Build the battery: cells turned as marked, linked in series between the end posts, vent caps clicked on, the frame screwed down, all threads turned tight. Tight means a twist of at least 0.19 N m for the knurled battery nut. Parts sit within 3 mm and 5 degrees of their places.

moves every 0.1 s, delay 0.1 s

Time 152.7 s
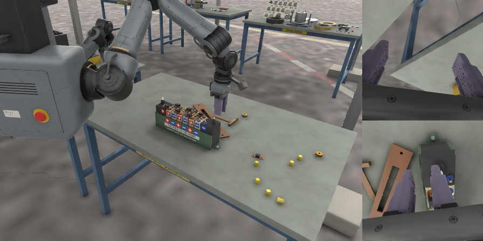C531 R542628476500600500445500417026e478522499 L401620615501593536400500504094e355616534

R538525476500495500500
R537530477500495499500
R536532477500495499500
R535531478500496499500
R534530479500496499500
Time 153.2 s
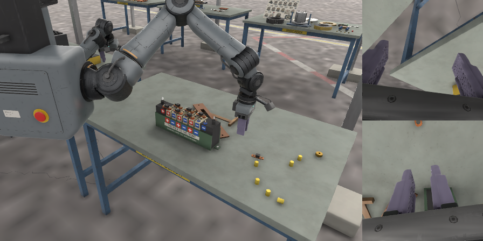C531 R562643463499600500453500412026e502535490 L401620615501593536400500504094e355616534

R531528481500497499500
R523521486500498499500
R515514491
R508507496
R502502499500500500500
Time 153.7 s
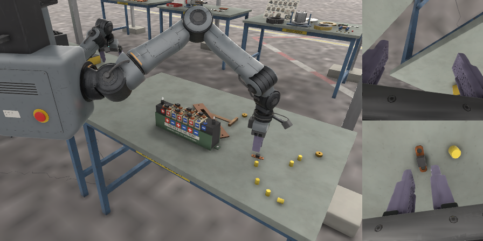C531 R573653456500600500456500410026e512544483 L401620615501593536400500504094e355616534

hold
hold
R503508500
R505517499
R503519498
R501516499
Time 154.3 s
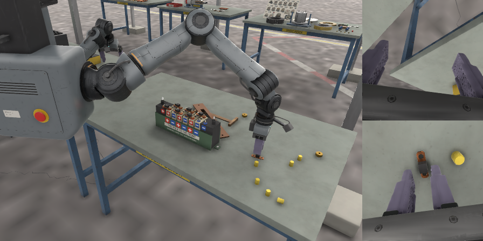C531 R574658455500600500456500410026e515548481 L401620615501593536400500504094e355616534

R501509500
hold
hold
R500500500500500500474
hold
hold
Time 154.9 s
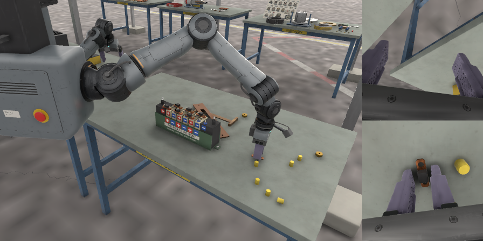C531 R575661455500600500456500410026e516549481 L401620615501593536400500504094e355616534

hold
hold
hold
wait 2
R494490502
R488478505
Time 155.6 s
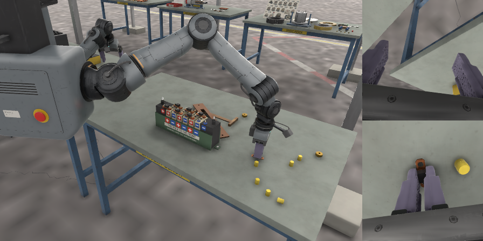C531 R574661455500600500456500410012e515548482 L401620615501593536400500504094e355616534

R478470510500502500500
R469466514500503500500
R465464515500504500500
R464463515500505501500
R463462515500505501500e459469514
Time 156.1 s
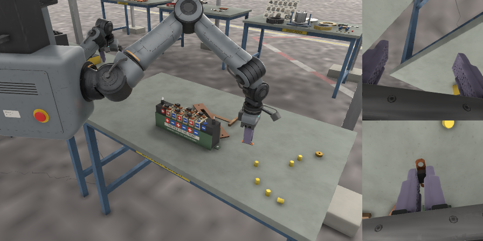C531 R560643462501600500451500413012e498533493 L401620615501593536400500504094e355616534

R463463515500505501500
R462465516500505501500
R460469517500505501500
R455479518500505501500
R452489519500505501500
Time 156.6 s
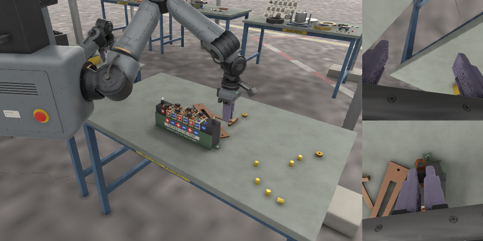C531 R539625470501600500443501418012e472520500 L401620615501593536400500504094e355616534

R454501519499504501500
R459510517499503501500
R474515511500502500500e482503508
R490517504
R498511501
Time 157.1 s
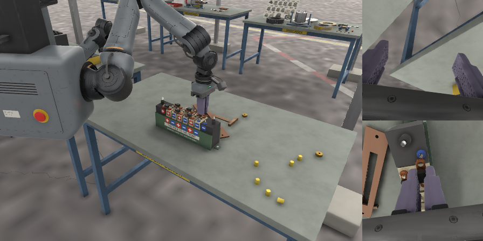C531 R518628478500600500438500421012e458521507 L401620615501593536400500504094e355616534

hold
hold
hold
hold
R502501499
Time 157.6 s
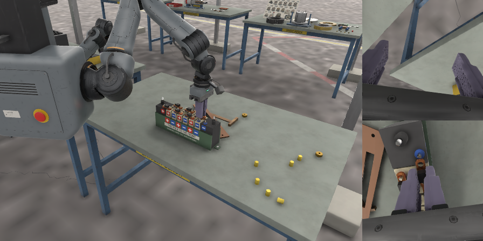C531 R518630478500600500438500421012e459521507 L401620615501593536400500504094e355616534

R504502498
R504502497
R503502497
R502503499
R501504500
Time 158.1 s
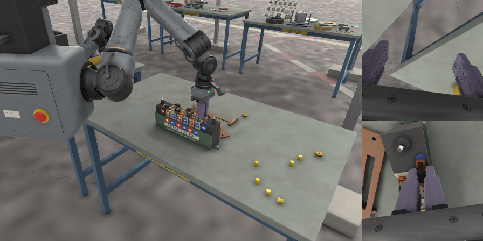C531 R520631477500600500438500421012e461522507 L401620615501593536400500504094e355616534

R500505500
R500505500
R500504500
R500504500500500500510
R500503500500500500507
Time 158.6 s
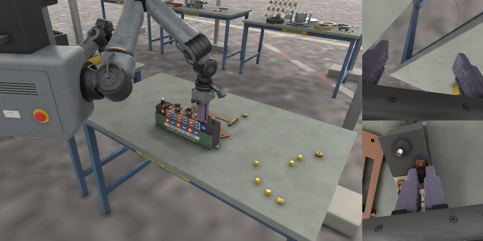C531 R520633477500600500438500421012e463523508 L401620615501593536400500504094e355616534

hold
hold
hold
hold
hold
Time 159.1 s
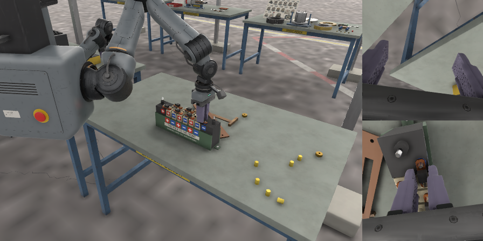C531 R520634477500600500438500421019e463523508 L401620615501593536400500504094e355616534

hold
R501489499500500500510
R503478497500499500500
R511477486500494500500
R519483473500488501500
R526496465500483501500
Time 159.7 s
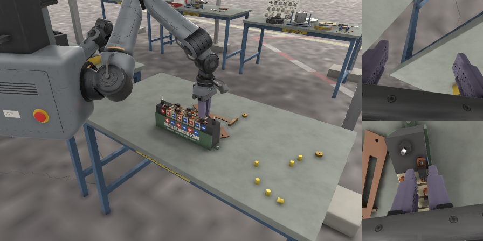C531 R523626473500600500444500417020e465520504 L401620615501593536400500504094e355616534

R529509462500480500500
R528517461500479500500
R528520462500478499500e547513481
R528522463500478499500
R527522463500479500500
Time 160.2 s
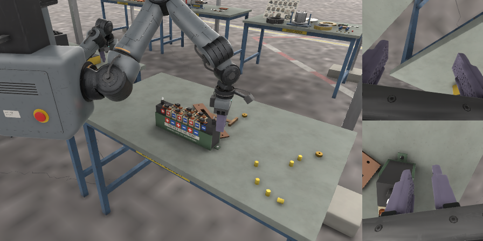C531 R539632452500600500479500402029e490526494 L401620615501593536400500504094e355616534

R527522463500479500500
R528522464500478499500
R527523463500478499500
R527522463500479499500
R526521466500482499500
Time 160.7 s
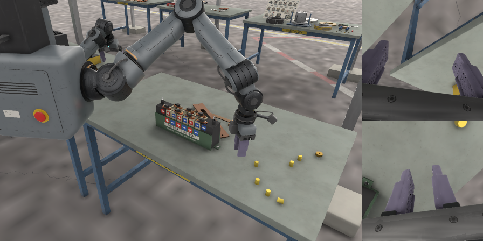C531 R554645432500600500520500402029e511540479 L401620615501593536400500504094e355616534

R523519469500486500500
R517515477500492500500
R512510484500497499500
R506504492
hold
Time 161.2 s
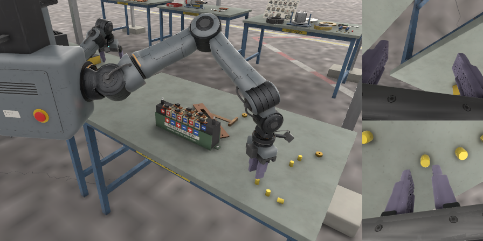C531 R564653419500600500537500407029e520548469 L401620615501593536400500504094e355616534

hold
hold
R503507501
R505514502
R504516502
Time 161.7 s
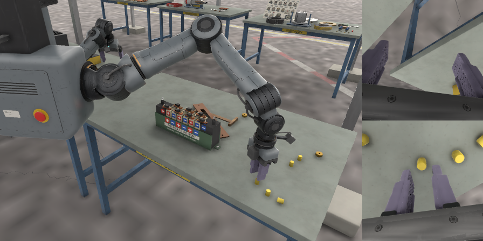C531 R565655419500600500537500407029e520550468 L401620615501593536400500504094e355616534

R501513501
R500507500
hold
hold
R500500500500500500471
hold
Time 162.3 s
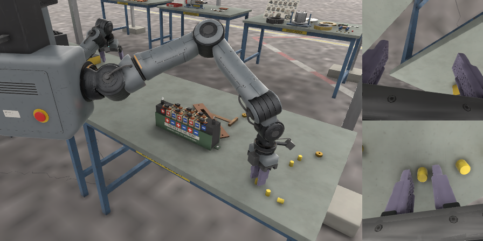C531 R565660419500600500537500407029e521551467 L401620615501593536400500504094e355616534

hold
hold
hold
hold
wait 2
R496492506
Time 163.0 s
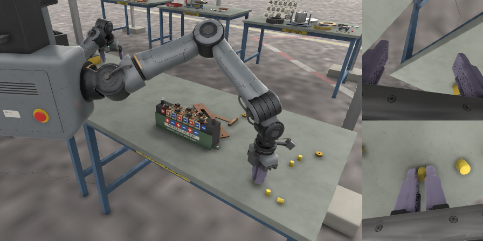C531 R565660419500600500537500407013e521551467 L401620615501593536400500504094e355616534

R491483513500498500500
R484477523500494500500
R477476531500489501500
R474475536500485501500
R473474537500483500500e469480537
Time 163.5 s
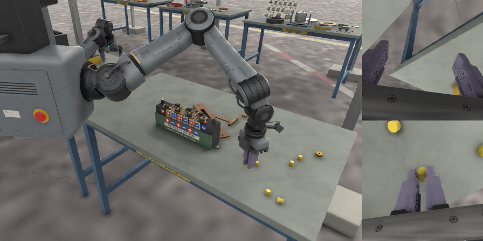C531 R556648433500600500551500414013e512542483 L401620615501593536400500504094e355616534

R473474537500482500500e466481536
R473474537500481501500
R473474537500481501500
R473474537500482501500
R473474537500482501500
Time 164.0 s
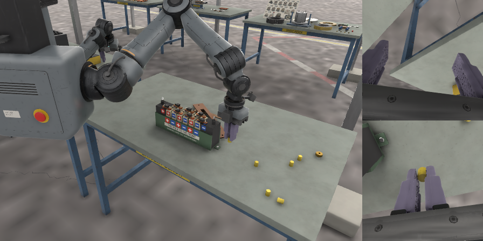C531 R541633453501600500577499437013e491534502 L401620615501593536400500504094e355616534

R473475537500481501500
R472479538500481500500
R471484539501482500500
R471495539501485501500e457499517
R474505535500488501500e464503515
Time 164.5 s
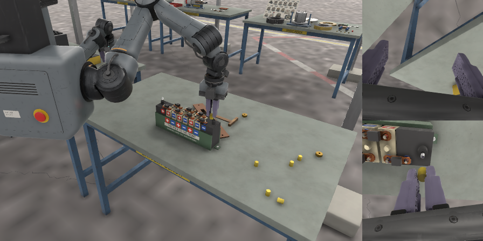C531 R525624474500600500594500466013e466531514 L401620615501593536400500504094e355616534

R481510525500493500500
R490510515500497500500
R496507506
hold
R500500500
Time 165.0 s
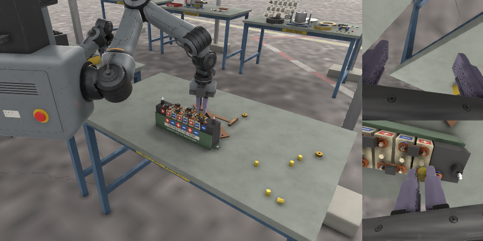C531 R519628482500600500596500472013e459534518 L401620615501593536400500504094e355616534

hold
R500500501
R501504503
R501508506
R501509504
R501508501
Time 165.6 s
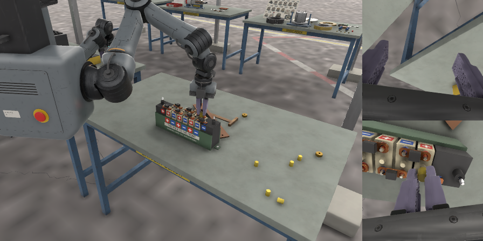C531 R520631483500600500596500472013e459536519 L401620615501593536400500504094e355616534

R500508500
R500508500
R500508500
R500510500
hold
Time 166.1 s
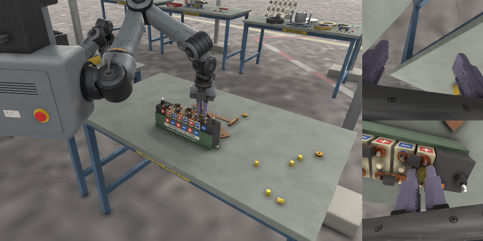C531 R520633483500600500596500472013e460537520 L402620615501593536400500504094e355616534

hold
R499504500
R499501500
R500500500
hold
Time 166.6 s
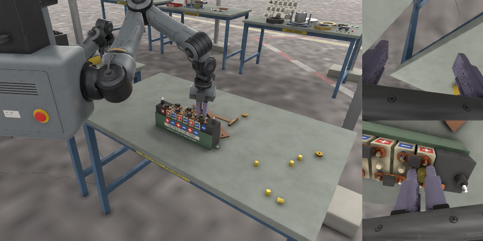C531 R520633483500600500596500472013e460537520 L401620615501593536400500504094e355616534

hold
R500500500500500501510
R500500500500500501507
hold
R499500500500500500500
hold
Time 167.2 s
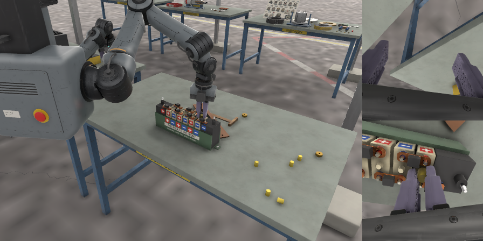C531 R520633483500600500596500472020e460537520 L401620615501593536400500504094e355616534

hold
R501498500500500500509
R501488499
R503478497500501500500
R515477488500503500500
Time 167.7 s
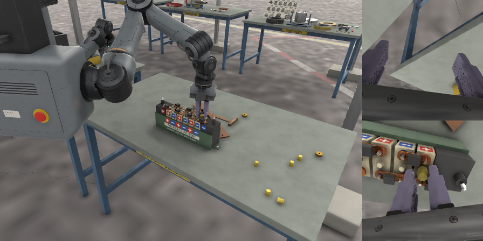C531 R520630483500600500596500472029e459535519 L401620615501593536400500504094e355616534

R528483477500505500500
R536495469500507500500e541493480
R539508466500509500500e548499478
R538517467500509500500e550506478
R537522468500509500500e548510477
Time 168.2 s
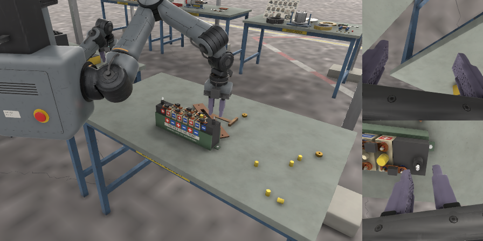C531 R537627469499600500592501460029e481533508 L402620615501593536400500504094e355616534

R536526469500509499500e546513476
R536529470500509499500
R535530471500509499500
R534530471500509499500
R532529472500508499500
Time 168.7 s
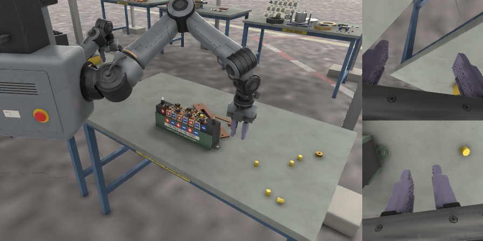C531 R556642452499600500584501445029e505541493 L401620615501593536400500504094e355616534

R530527474500507499500
R523521481500504499500
R516514488
R508507495
R502502499500500500500
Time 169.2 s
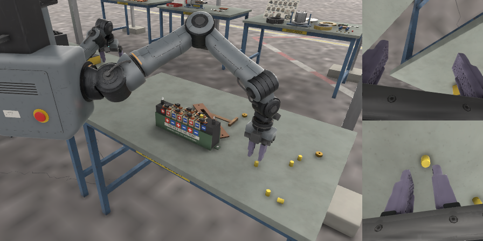C531 R568653442500600500579500439029e515549482 L401620615501593536400500504094e355616534

R500500500
hold
R501501500
R502507502
R503513504
R502515504
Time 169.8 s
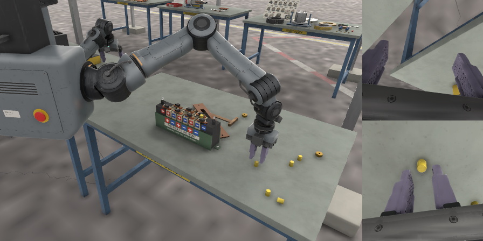C531 R570656442500600500579501439029e516551481 L401620615501593536400500504094e355616534

R501512501
R500507500
hold
hold
R500500500500501500471
hold
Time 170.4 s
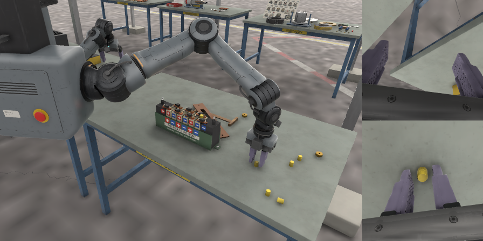C531 R570659442500600500579500438029e517552481 L401620615501593536400500504094e355616534

hold
hold
hold
hold
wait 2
R495491504
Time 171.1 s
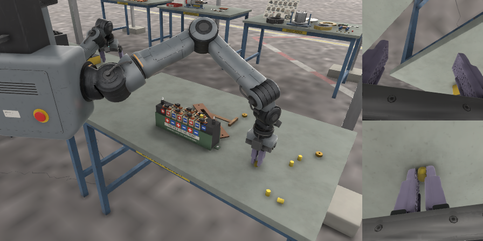C531 R570660442500600500578500438013e517552481 L401620615501593536400500504094e355616534

R489481509
R481474516500502500500
R473471522500504500500
R469468524500506500500e467472526
R467467525500508501500e463472524
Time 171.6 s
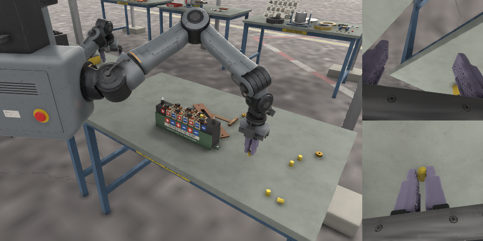C531 R560647450501600500576499435013e505541493 L401620615501593536400500504094e355616534

R467467525500508501500e461474523
R467468526500508501500e459477521
R468468526500508501500e457478519
R467468525500508501500e455480516
R466472527500508501500e452482515
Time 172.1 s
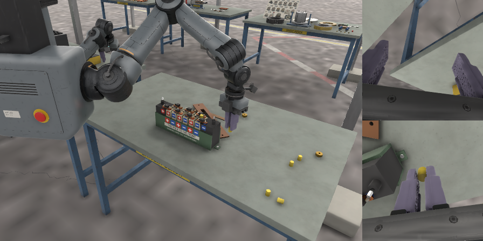C531 R542629464501600500565500424013e482529504 L401620615501593536400500504094e355616534

R464479529500508501500
R461490530500507500500
R459501531500507500500
R461507530500507501500
R465508527500505501500
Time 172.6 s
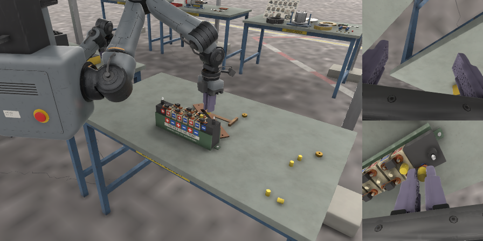C531 R521623480501600500553500415013e455526513 L401620615501593536400500504094e355616534

R476510519500503500500
R487512510
R495508504
hold
hold
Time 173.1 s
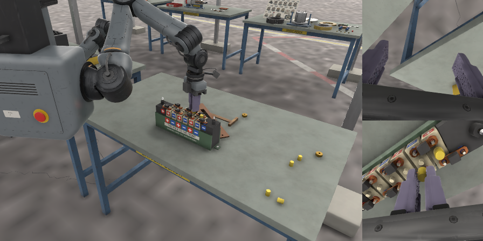C531 R512628487500600500550500413013e448529516 L401620615501593536400500504094e355616534

hold
R503504502500500501500
R506508504e511500500
R505510503e509501500
R502509501e505503502
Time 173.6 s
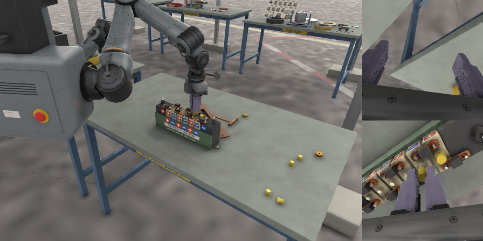C531 R514630488499600500550500413013e451529516 L401620615501593536400500504094e355616534

R499508499e504505503
R499508500
R500508500
R500510500
hold
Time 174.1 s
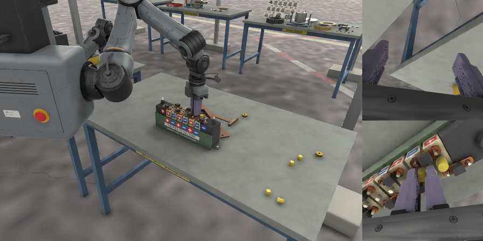C531 R514633488499600500550500413013e453531517 L402620615501593536400500504094e355616534

hold
R498503500
R499499500
R499498500
hold
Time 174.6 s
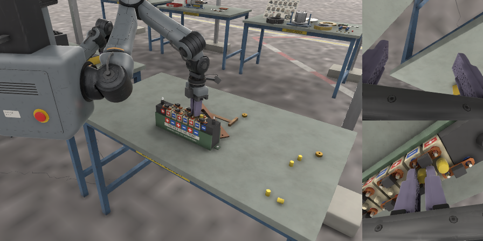C531 R514634488500600500550500413013e453531517 L401620615501593536400500504094e355616534

R500498500
hold
hold
R500499500501500500510
R500499500500500500507
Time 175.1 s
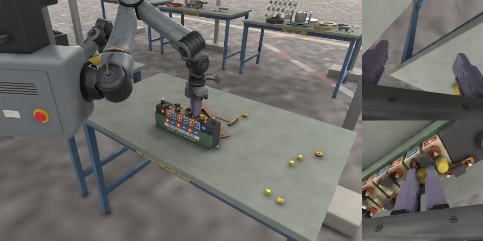C531 R514634488500600500550500413013e453531517 L401620615501593536400500504094e355616534

hold
R500499501500500501500
R500498500501500501506
R500489499
R504479498
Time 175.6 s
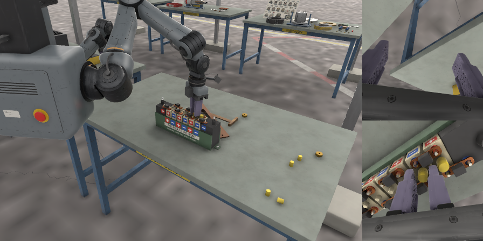C531 R514632488499600501550501413020e452530516 L401620615501593536400500504094e355616534

R518480492500499500500
R532487483500497500500
R542495478500495500500
R546501476499494500500e547500485
R546504475499494499500
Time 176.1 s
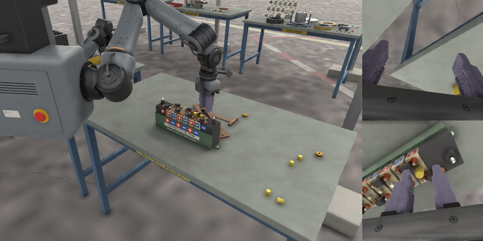C531 R529625481499600500555501416029e468527510 L402620615501593536400500504094e355616534

R545506476500494499500
R545511476500494499500
R545514477500494499500
R544517477500494499500
R543519477500494500500
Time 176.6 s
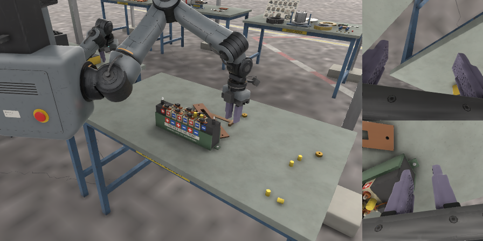C531 R553631468499600500564500423029e494534499 L401620615501593536400500504094e355616534

R543520478500494500500
R543520478501494499500
R543520478501494499500
R543520478500494499500
R543519478500494499500
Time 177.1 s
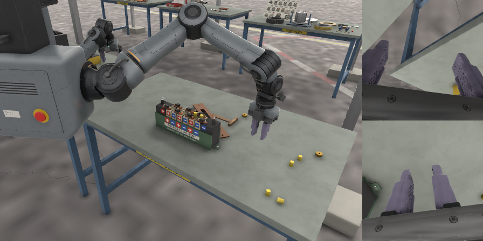C531 R577642455499600500572501431029e514546481 L401620615501593536400500504094e355616534

R543519478500494499500
R541518479500495499500
R538517481500496499500
R529513486
R520509491
